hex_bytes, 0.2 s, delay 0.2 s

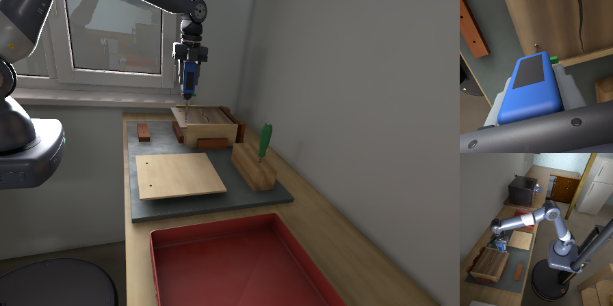R -121 201 937, 0 100 1, 94 0 35, 42. Base. Camera 454, 6 44 89, 99 -14 0

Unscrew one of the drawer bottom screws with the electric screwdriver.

7FD8017F4800800800B63800800800
